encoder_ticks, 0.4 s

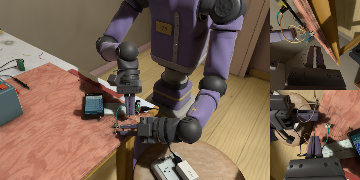R joints 43 17 -56 111 -149 83 42, 368 43 45, 37 39 -85, 44 -88 -21, 1. L joints 24 10 4 78 -101 78 147, 429 73 30, 34 -89 -30, 55 45 -70, 7. Torso joints 280. Camera 769 357 477, -66 -49 -57, -62 79 3
2534,2244,1416,3314,354,2994,2525,1,2321,2157,2097,2936,894,2930,3722,7,280

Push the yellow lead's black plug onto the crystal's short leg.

2525,2224,1452,3295,382,3025,2590,0,2241,2124,2124,3044,879,2871,3835,8,280
